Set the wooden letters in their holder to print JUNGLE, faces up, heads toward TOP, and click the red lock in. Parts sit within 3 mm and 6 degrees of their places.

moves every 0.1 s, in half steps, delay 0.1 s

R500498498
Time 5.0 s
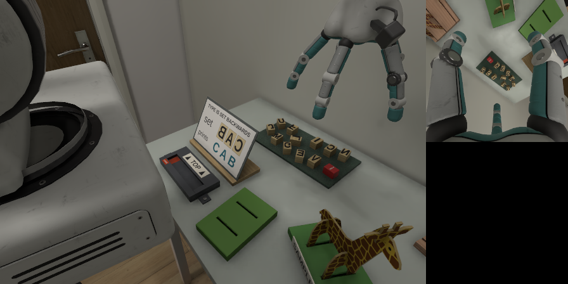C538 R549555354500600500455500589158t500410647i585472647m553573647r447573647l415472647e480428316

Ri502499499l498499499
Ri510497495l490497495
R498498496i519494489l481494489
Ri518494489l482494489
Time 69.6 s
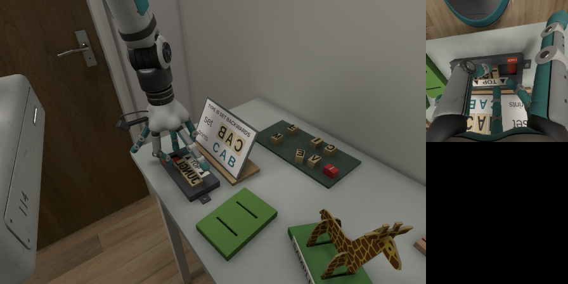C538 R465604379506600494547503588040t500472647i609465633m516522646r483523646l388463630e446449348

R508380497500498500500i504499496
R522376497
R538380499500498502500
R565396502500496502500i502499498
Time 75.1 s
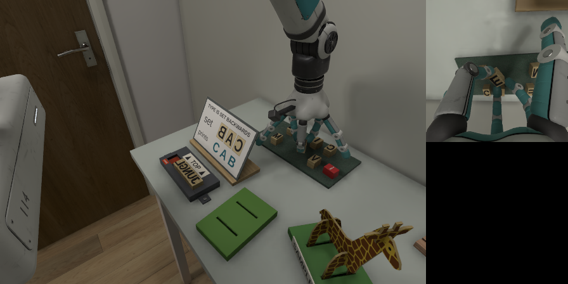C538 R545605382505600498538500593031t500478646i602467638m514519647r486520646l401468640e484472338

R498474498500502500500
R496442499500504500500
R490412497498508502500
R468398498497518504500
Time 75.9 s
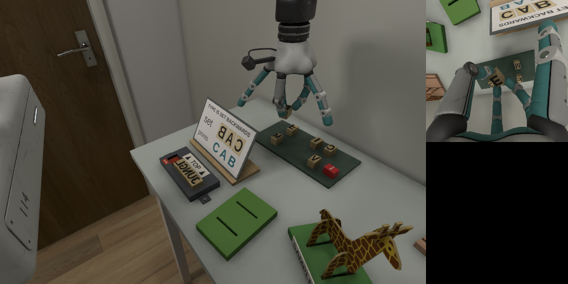C538 R530578383499600492558507581031t500478646i600468640m514519647r486520646l401468640e472454335

R379482503487540508500
R377492503489536507500
R375498504491530505500
R375504502492520503500
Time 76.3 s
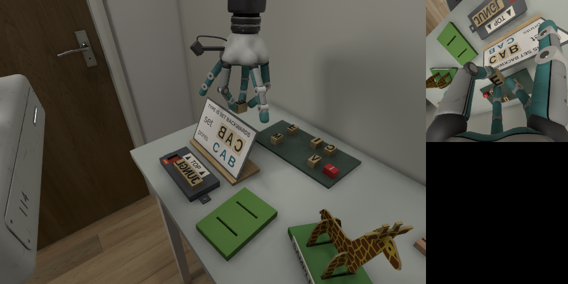C538 R503575384491598485578516560031t500478646i600468640m514519647r486520646l401468640e461445335

R375512502
R377522503500502502500
R383536503
R401560500
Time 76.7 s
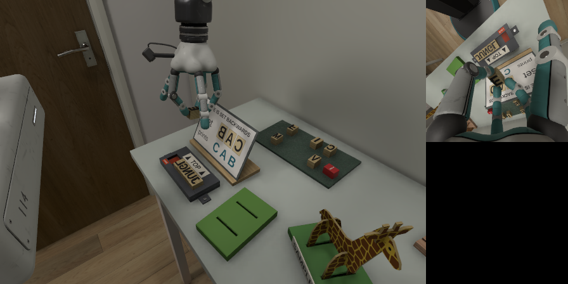C538 R476579385490598483582518555031t500478646i600468640m514519647r486520646l401468640e449441337

R423580500
R454590500
R480586499
R496568499
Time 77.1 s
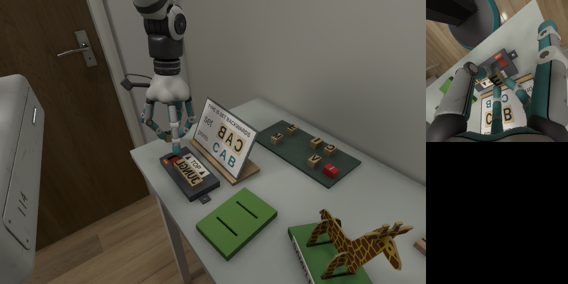C538 R462597385489598483582519555031t500478646i600468640m514519647r486520646l401468640e446447346

R500548498
R500526496
R500510496
hold
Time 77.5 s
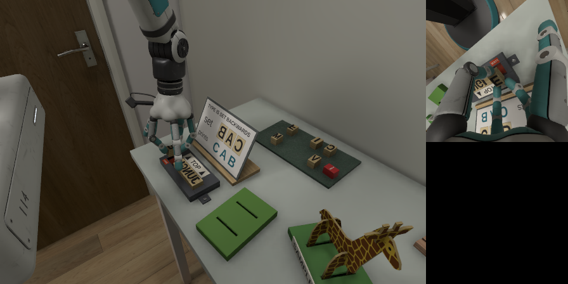C538 R462606385489598483581519555031t500478646i600468640m514519647r486520646l401468640e449454353

hold
hold
R498510498500500498500
R498520498500500496500
R500520498
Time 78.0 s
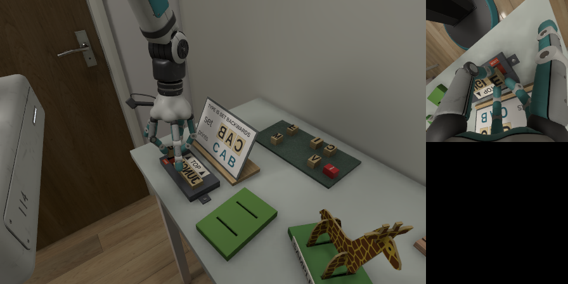C538 R462607385490598483582518555031t500478646i600468640m514519647r486520646l401468640e449455353

R500512498
R502506498
R502502498503500496500
R500502496508500487500
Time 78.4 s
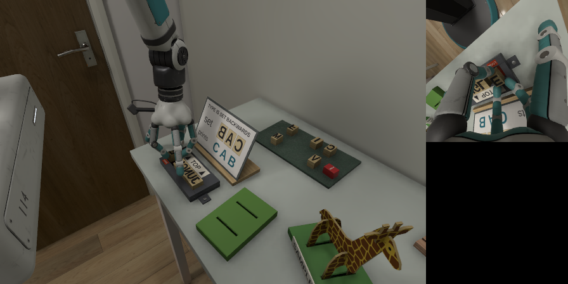C538 R462611386491598483582517555031t500478646i600468640m514519647r486520646l401468640e449458355

R495504493513500478500
R497504490514500480500
R499504490511500489500m497498498
R499502492
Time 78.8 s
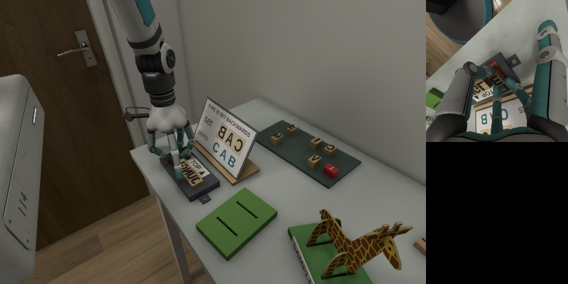C538 R462612385503600491583503556031t500478647i600468640m514519646r486520646l401468640e446455355

R500498496502500498500
R498498498500500498500
hold
hold
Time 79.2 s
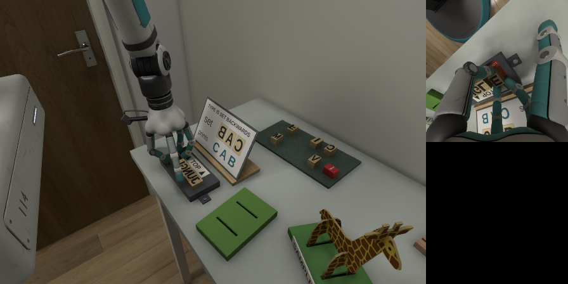C538 R462613384505600493583500556031t500478647i600468640m514519646r486520646l401468640e445455355

Rt500503499m499498500
Rt500501500m500499500r501499500
Rt500499500m500501500r500501500
hold
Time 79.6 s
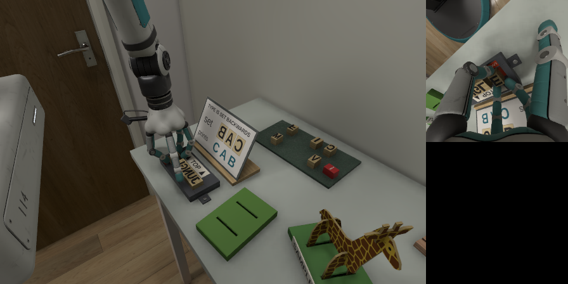C538 R462613384506600492583500556031t500477647i600468640m514519646r486520646l401468640e445455355

Rt500499500m501501500r499501500
Rm501501500
R500496496t500499500
R500486496
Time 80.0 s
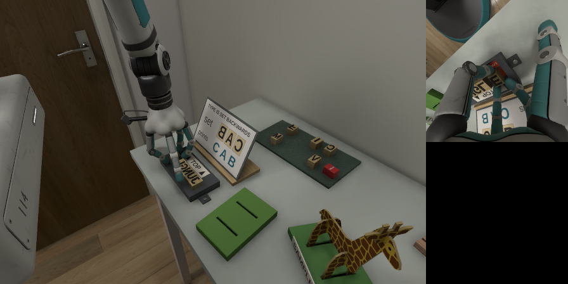C538 R462613384506600492583500556034t500476647i600468640m515520646r485521646l401468640e445455355

R500472498t500498500i505498497l495498497
R506450497i509497493l491497493
R515430494500496500500t500498500i510497492m501501500l490497492
R537412491500484502500t500498499i508498493m501502500r499501500l492497493
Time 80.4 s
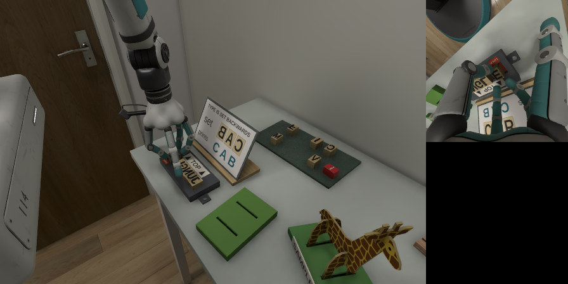C538 R462607384506600492583500556036t500474647i603466637m515521646r485521646l397467637e444450351

R561406484500470502500i506498495l494498495
R582416482500456502500t500499500
R594432480499444504500
R604448479499440504500
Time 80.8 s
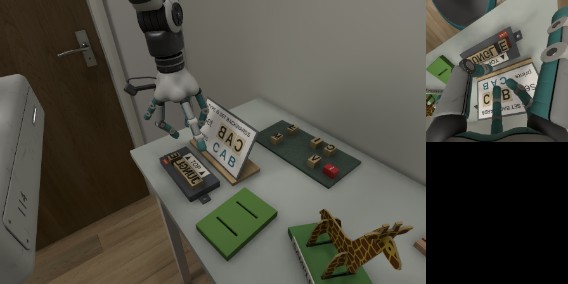C538 R475588382505600494569500572039t500473646i612463630m516522646r484522646l388464630e446439337

R610462476500440502500
R614474476500440500500
R614482476500438500500
R614492476500438500500
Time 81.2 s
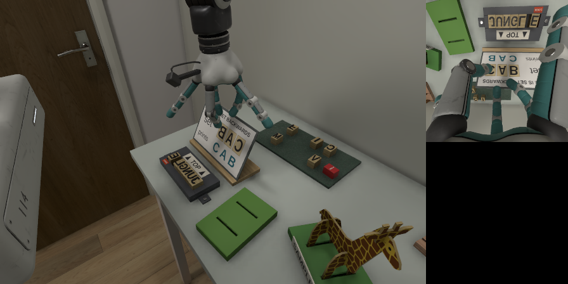C538 R502579377505600497525502597039t500472647i613463629m516523646r484522646l388464629e457439329

R616500473500440500500
R614510474500440500500
R612518476500440498500
R610530476500440498500
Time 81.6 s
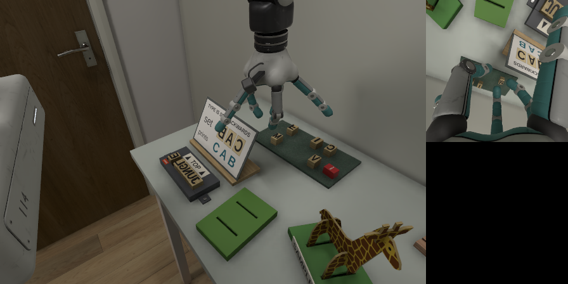C538 R524579372504600499485501599039t500472647i613463629m516523646r484522646l388464629e466444327

R606542477500440498500
R598556478502444498500
R586568479502450498500
R566576484500462498500
